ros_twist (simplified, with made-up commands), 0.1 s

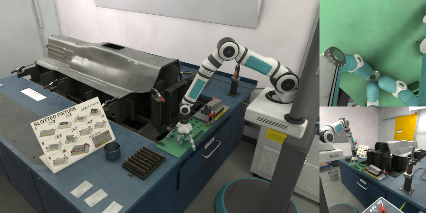R 493 284 15, 0 0 -100, 5 -100 0, 16, tips 0 -16 132, 102 -33 138, 9 13 132, -9 13 132, -98 -32 141. Base. Camera -166 1357 996, 54 -68 -50, -78 -62 0

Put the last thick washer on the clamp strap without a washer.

twist: {linear: {x: 0.003, y: 0.004, z: 0.032}, angular: {x: 0.00, y: 0.00, z: 0.00}}
gripper: {position: 0.001}
thumb: {thumb_x: 0.000, thumb_y: 0.000, thumb_z: 0.000}
index: {index_x: 0.000, index_y: 0.000, index_z: 0.000}
middle: {middle_x: 0.000, middle_y: 0.000, middle_z: 0.000}
ring: {ring_x: 0.000, ring_y: 0.000, ring_z: 0.000}
little: {little_x: 0.000, little_y: 0.000, little_z: 0.000}
cmd_vel: {linear: {x: 0.000, y: 0.000}, angular: {z: 0.00}}
